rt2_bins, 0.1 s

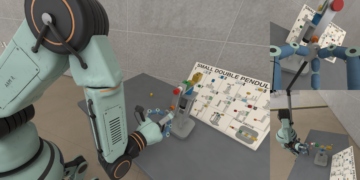R 391 -323 182, 99 -8 6, -8 -100 1, 17, tips 0 -21 132, 12 8 130, -12 9 131. Base. Camera 38 -462 529, 61 56 -56, 69 -72 4

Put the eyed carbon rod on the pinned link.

0 129 128 128 128 126 127 251 128 128 128 128 128 128 128 128 128 128 128 128
